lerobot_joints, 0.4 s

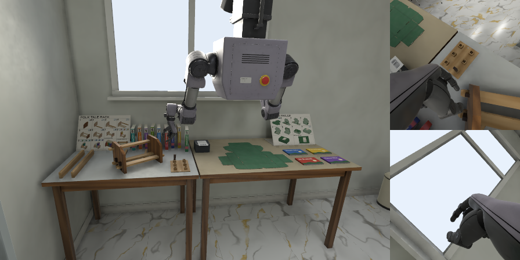R joints 31 12 132 5 -74 0, 578 -315 1440, 78 -12 -61, 62 11 77, 11, tips 15 28 124, 22 65 125, 5 43 74, -11 40 66, -27 38 59. L joints 29 3 64 -1 -101 -110, 504 362 951, 7 62 -78, 34 72 60, 15, tips 15 -26 125, 22 -68 125, 5 -43 74, -11 -40 66, -27 -38 59. Torso joints 638. Base. Camera -948 419 1438, 94 -18 -28, -18 -98 2
{"right_j1.pos": 31.3, "right_j2.pos": 11.9, "right_j3.pos": 131.8, "right_j4.pos": 5.0, "right_j5.pos": -74.3, "right_j6.pos": -0.4, "right_grip.pos": 12, "right_thumb_x.pos": 14.8, "right_thumb_y.pos": 27.8, "right_thumb_z.pos": 124.1, "right_index_x.pos": 22.1, "right_index_y.pos": 65.2, "right_index_z.pos": 125.1, "right_middle_x.pos": 5.0, "right_middle_y.pos": 43.2, "right_middle_z.pos": 73.8, "right_ring_x.pos": -11.3, "right_ring_y.pos": 39.8, "right_ring_z.pos": 65.8, "right_little_x.pos": -27.0, "right_little_y.pos": 37.6, "right_little_z.pos": 59.2, "left_j1.pos": 28.6, "left_j2.pos": 3.0, "left_j3.pos": 64.4, "left_j4.pos": -1.1, "left_j5.pos": -101.4, "left_j6.pos": -109.9, "left_grip.pos": 16, "left_thumb_x.pos": 14.6, "left_thumb_y.pos": -25.5, "left_thumb_z.pos": 124.5, "left_index_x.pos": 22.3, "left_index_y.pos": -67.7, "left_index_z.pos": 125.3, "left_middle_x.pos": 5.0, "left_middle_y.pos": -43.4, "left_middle_z.pos": 74.0, "left_ring_x.pos": -11.3, "left_ring_y.pos": -40.0, "left_ring_z.pos": 66.2, "left_little_x.pos": -27.1, "left_little_y.pos": -37.7, "left_little_z.pos": 59.4, "t1.pos": 638.2, "forward.pos": 0.0, "left.pos": 0.0, "turn_left.pos": 0.0}

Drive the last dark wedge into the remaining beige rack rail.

{"right_j1.pos": 31.3, "right_j2.pos": 12.0, "right_j3.pos": 131.8, "right_j4.pos": 5.1, "right_j5.pos": -74.3, "right_j6.pos": -0.3, "right_grip.pos": 13, "right_thumb_x.pos": 14.9, "right_thumb_y.pos": 28.2, "right_thumb_z.pos": 124.1, "right_index_x.pos": 22.0, "right_index_y.pos": 65.1, "right_index_z.pos": 125.1, "right_middle_x.pos": 5.0, "right_middle_y.pos": 43.2, "right_middle_z.pos": 73.9, "right_ring_x.pos": -11.4, "right_ring_y.pos": 39.8, "right_ring_z.pos": 65.8, "right_little_x.pos": -27.4, "right_little_y.pos": 37.9, "right_little_z.pos": 59.5, "left_j1.pos": 29.9, "left_j2.pos": -2.2, "left_j3.pos": 53.8, "left_j4.pos": -8.6, "left_j5.pos": -103.4, "left_j6.pos": -131.9, "left_grip.pos": 15, "left_thumb_x.pos": 14.7, "left_thumb_y.pos": -25.5, "left_thumb_z.pos": 124.5, "left_index_x.pos": 22.1, "left_index_y.pos": -67.7, "left_index_z.pos": 125.3, "left_middle_x.pos": 5.0, "left_middle_y.pos": -43.2, "left_middle_z.pos": 73.4, "left_ring_x.pos": -11.5, "left_ring_y.pos": -40.0, "left_ring_z.pos": 65.5, "left_little_x.pos": -27.1, "left_little_y.pos": -37.7, "left_little_z.pos": 58.7, "t1.pos": 638.2, "forward.pos": 0.0, "left.pos": 0.2, "turn_left.pos": 0.0}
